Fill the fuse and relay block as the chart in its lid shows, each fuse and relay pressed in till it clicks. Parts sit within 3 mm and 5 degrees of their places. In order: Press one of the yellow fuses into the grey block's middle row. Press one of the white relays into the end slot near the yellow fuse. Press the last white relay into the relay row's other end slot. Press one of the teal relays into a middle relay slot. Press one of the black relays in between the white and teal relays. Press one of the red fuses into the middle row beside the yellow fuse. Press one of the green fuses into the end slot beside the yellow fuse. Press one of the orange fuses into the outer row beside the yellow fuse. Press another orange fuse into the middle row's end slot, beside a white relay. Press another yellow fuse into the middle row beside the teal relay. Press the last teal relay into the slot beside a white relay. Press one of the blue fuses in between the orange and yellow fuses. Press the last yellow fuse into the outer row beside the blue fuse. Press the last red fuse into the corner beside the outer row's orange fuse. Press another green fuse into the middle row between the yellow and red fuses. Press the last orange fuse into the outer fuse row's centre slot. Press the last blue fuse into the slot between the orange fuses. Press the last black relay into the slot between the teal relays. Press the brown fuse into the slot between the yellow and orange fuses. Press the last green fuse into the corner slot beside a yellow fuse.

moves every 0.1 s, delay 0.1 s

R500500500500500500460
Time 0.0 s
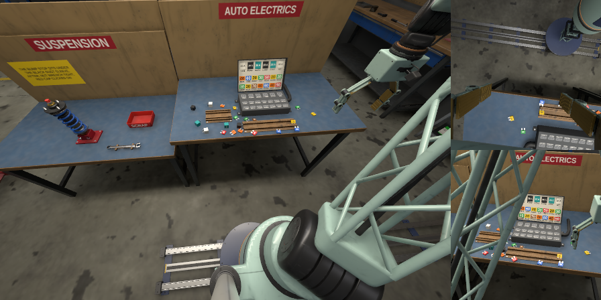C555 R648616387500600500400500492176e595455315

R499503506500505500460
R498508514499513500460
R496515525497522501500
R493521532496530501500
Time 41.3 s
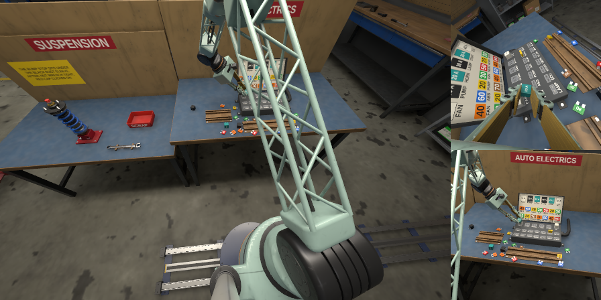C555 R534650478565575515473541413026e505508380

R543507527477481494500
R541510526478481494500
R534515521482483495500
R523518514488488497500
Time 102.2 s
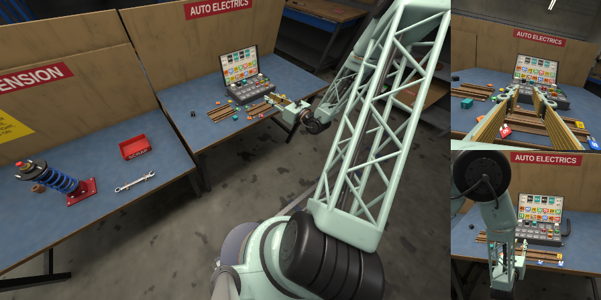C555 R569648456444515582582493557038e612517378

R469501509503474486500
R469502509504475485500
R470503509505477483500
R470503509505478482500
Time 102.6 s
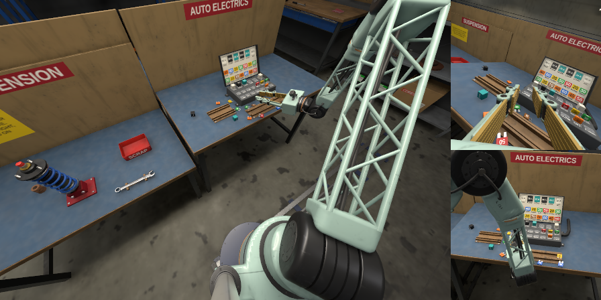C555 R555648460421524557552476582038e607515379

R471503509506478481500
R472504509506478481500
R471505509506479481500
R471504509507480480500
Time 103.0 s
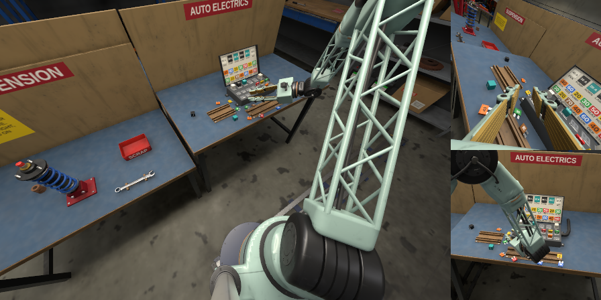C555 R543650464415542532514459590038e595512381

R471504509508480479500
R471505509508480479500
R471506509508480479500
R471507509509480479500
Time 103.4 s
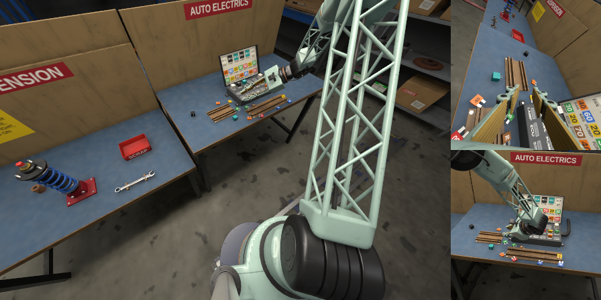C555 R531652468423563512473452583038e579508384

R470506509510480479500
R469507510510481479500
R469508510511480479500
R468509510511479479500
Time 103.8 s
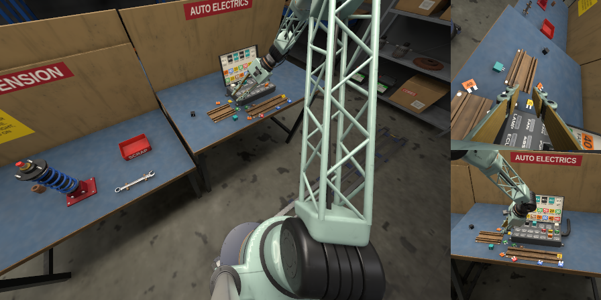C555 R518655472443582501436455563038e560505385

R467510510512479480500
R466512510512479480500
R466514510513478480500
R465516511513477480500
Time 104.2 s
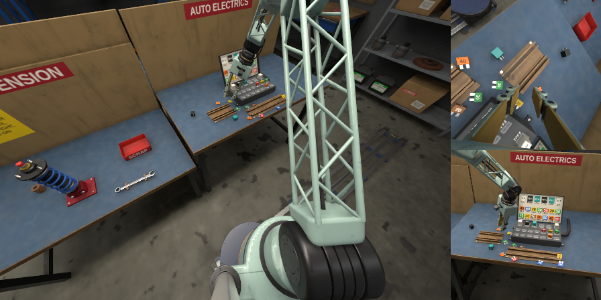C555 R505659477468595501410470531038e539504384

R466519510513477481500
R468521509511479484500
R476523506508484488500
R485522504505490492500
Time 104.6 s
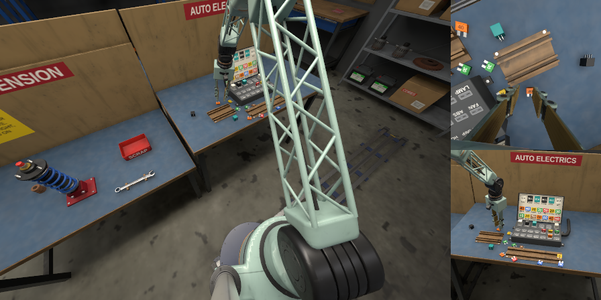C555 R491666482492599510400492495038e519508384

R493515501503495496500
R498506499
hold
hold
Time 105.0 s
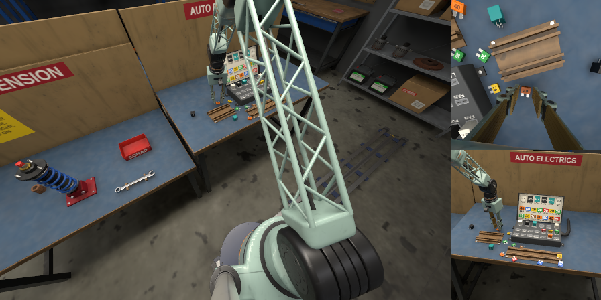C555 R486672483498599515401500485038e512512384

hold
hold
R500505500
R500510500
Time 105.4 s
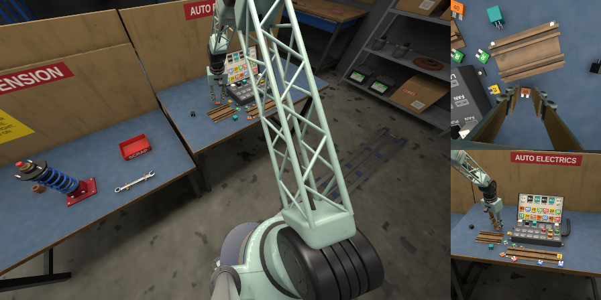C555 R486672483498599515401500485038e512511384

R500511500
R500508500
R500504500
hold
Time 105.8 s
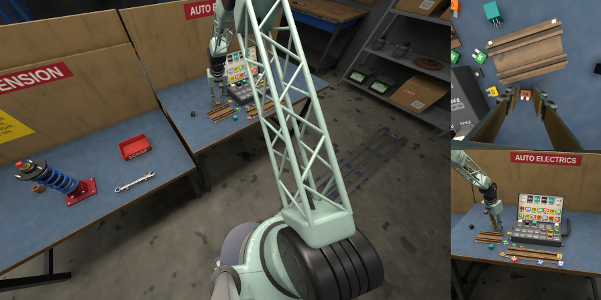C555 R486676483498599515401500486038e512514385

hold
R500500500500500500480
hold
hold
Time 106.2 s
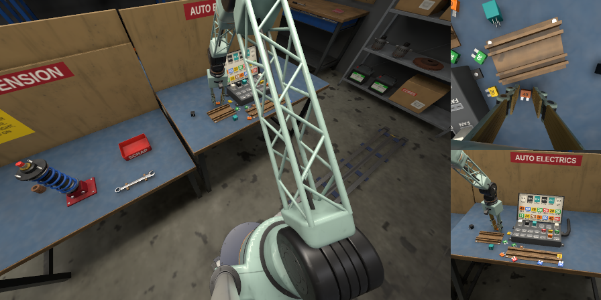C555 R487676483498599515401500486034e512514386

hold
hold
hold
hold
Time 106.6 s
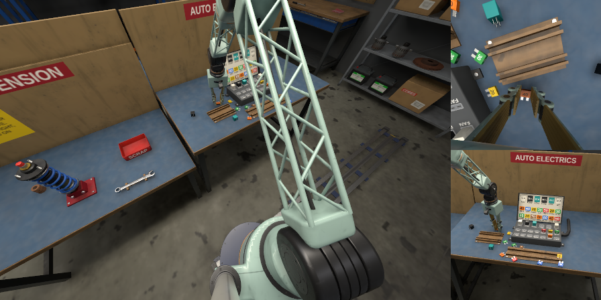C555 R487676483498599515401500486028e512514386

hold
R500497500
R500493500500501501500
R503487501499504504500
R507484502497509509500
R511483503494514515500
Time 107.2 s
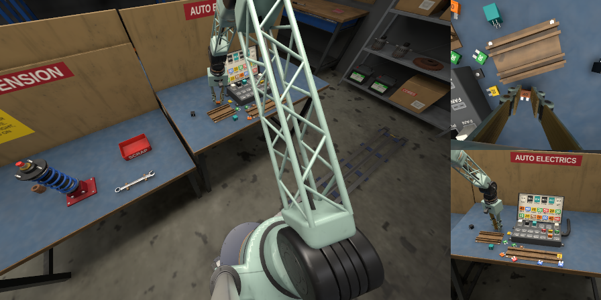C555 R487673483497599515401498488028e513512385

R514483504492519519500
R515485505491521522500
R516487505491522524500
R517488505492523525500
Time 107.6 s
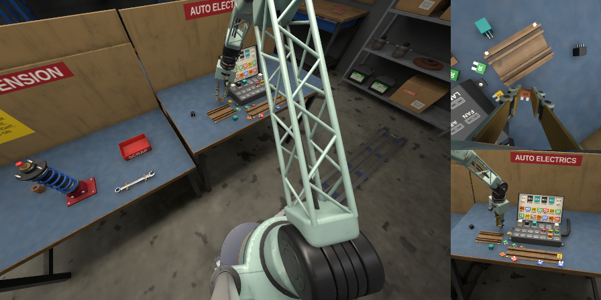C555 R492667484477597509404476515028e526510386

R517488505492524525500
R517489505492524524500
R517490506491523524500
R517491505492523524500
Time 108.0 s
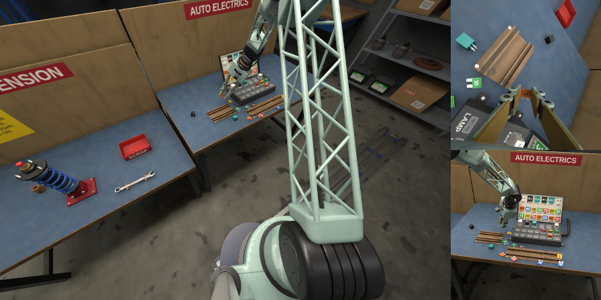C555 R499662486450586512428451549028e544510388

R517491505492523524500
R517492505492523524500
R517493506492523524500
R517494505492524523500
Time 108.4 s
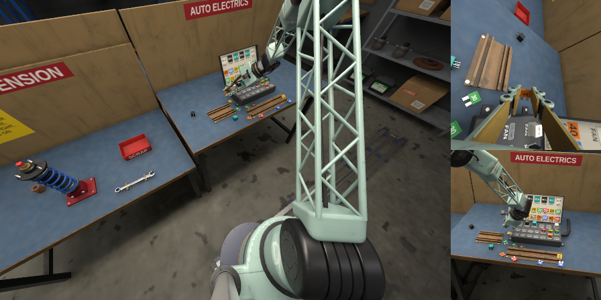C555 R505658488430568523468441574028e559513390

R517494505492524523500
R518495505492523523500
R518496506492523523500
R517497505492523523500
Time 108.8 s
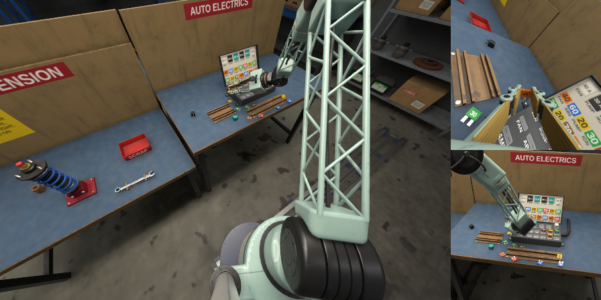C555 R513655490423547542514448584028e569516391

R517498505492524523500
R518499505492524523500
R518501505493524522500
R516504505493522521500
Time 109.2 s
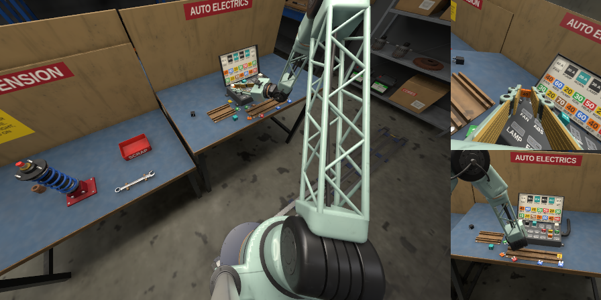C555 R520654492428529564556470577028e573521393

R514508505494520519500
R511512504495516515500
R508515502497512510500
R504511501498507505500
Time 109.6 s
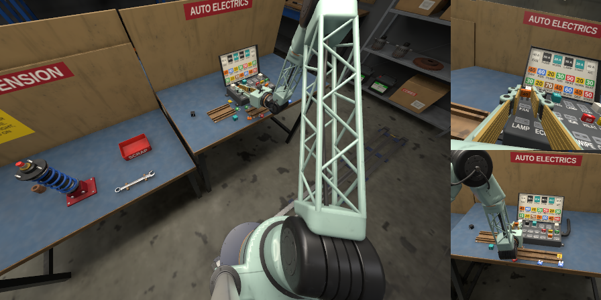C555 R526657494443518580581495559028e570527396

hold
hold
hold
R499502500
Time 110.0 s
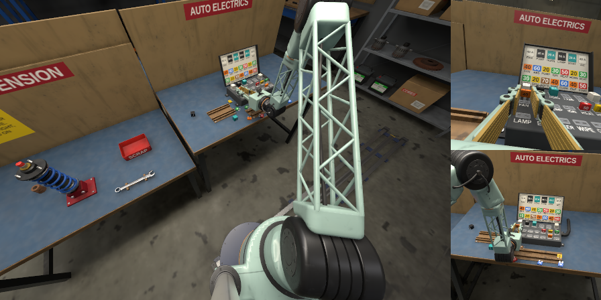C555 R527659494447517583584500554028e569530398

R499504500
R500505500
R500505500
R500505500
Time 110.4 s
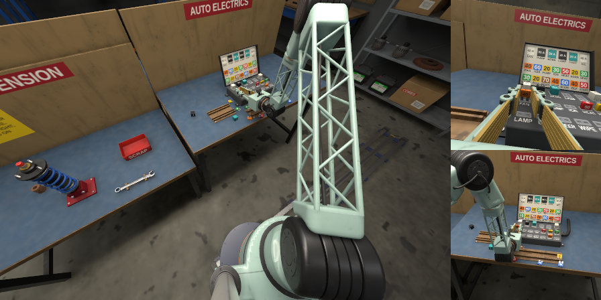C555 R527661494447517583584500554028e569531398

R500506500
hold
hold
hold
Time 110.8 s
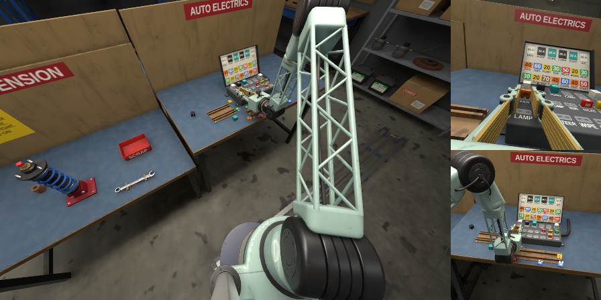C555 R527662494447516583584500554028e569533399

R500504500
R500508500
R500512500498500499500
R499515500497500498500
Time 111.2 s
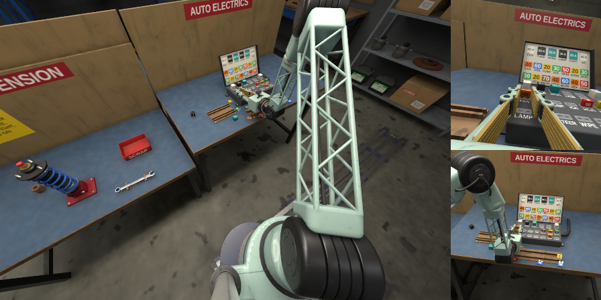C555 R527663495447516583584500554028e569534400

R499513500
hold
R500506500498500499500
R500500500499500500500
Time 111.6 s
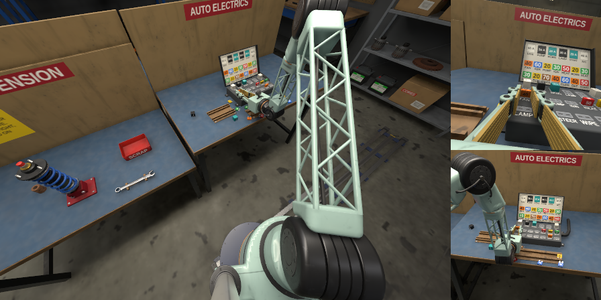C555 R527664495447516583584500554028e569535400

R499499500
hold
hold
R500499499500500500510
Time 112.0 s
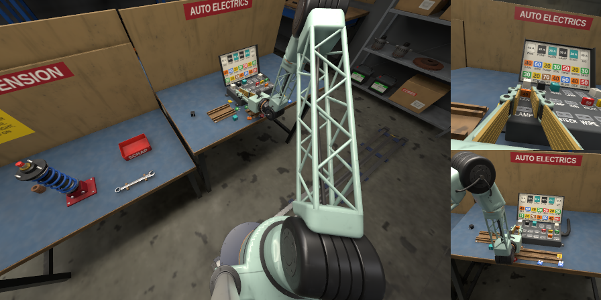C555 R527664494447517583584500554028e569534399

R500499499500500500505
hold
hold
R502499498
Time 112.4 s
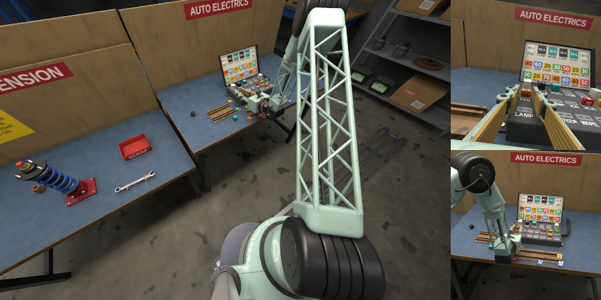C555 R527664494447517583584500554036e569533399

R505497493
R506491491500499499500
R503483492499496496500
R498479494498492490500
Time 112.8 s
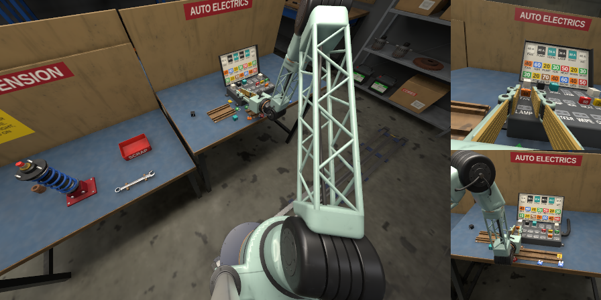C555 R529662492447518583584500554033e570531398

R494482495497488484500
R492487496495485480505
R491492497494483478500
R491494498494483477500
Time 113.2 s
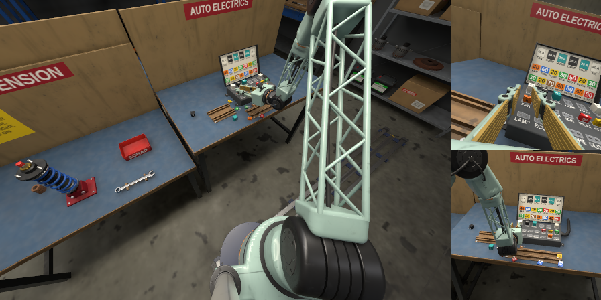C555 R526655490440532573573486566033e571516390

R490497499494483477500
R490498498495484477500
R490500498495484477500
R490502499495485478500
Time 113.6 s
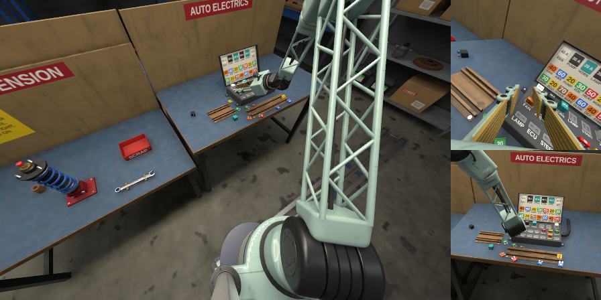C555 R522653489438556555547471583038e567504383

R491503500495486480500
R491503500496488482500
R492504499496489482500
R491505499496489483500
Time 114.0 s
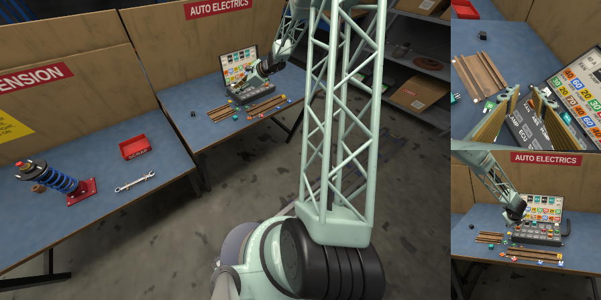C555 R519654489447576539520467592038e558499381

R492505499496489484500
R492506499497488484500
R492506499497488483500
R491508499496488482500
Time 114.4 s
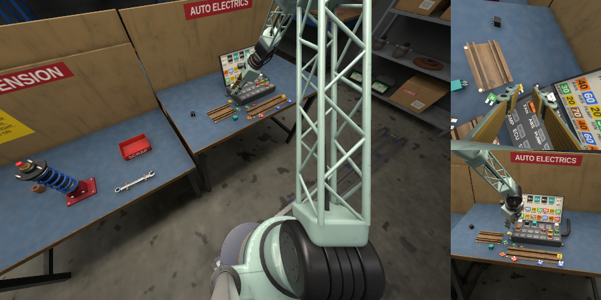C555 R515656489461588527496469595038e549500381

R491510499496488481500
R490512498496486480500
R489514498496485479500
R489518499496485478500
